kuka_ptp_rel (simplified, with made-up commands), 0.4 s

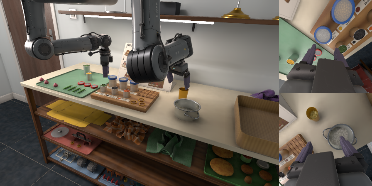R joints -29 13 14 124 -43 -74 64, 315 -337 958, 32 -13 -94, -39 -92 0, 94. L joints -12 1 -13 107 -18 -96 -30, 346 140 915, 0 0 -100, -87 -50 0, 63. Torso joints 617. Base. Camera -516 -498 1289, 82 38 -43, 43 -90 3

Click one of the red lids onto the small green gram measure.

R: PTP_REL {A1 0.05, A2 -0.04, A3 0.07, A4 -0.02, A5 -0.07, A6 -0.01, A7 -0.02}
L: PTP_REL {A1 -3.84, A2 -0.34, A3 13.49, A4 -2.98, A5 -6.94, A6 7.31, A7 -16.20}
